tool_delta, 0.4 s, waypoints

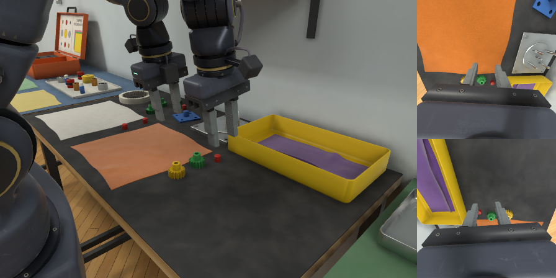R 26 222 511, 11 99 10, -76 15 -64, 37. L -93 224 649, 11 99 9, 75 -15 65, 37. Base. Camera 1144, 0 41 91, 100 1 0

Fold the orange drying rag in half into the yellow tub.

R364552519484500501500 L635451520516500501500
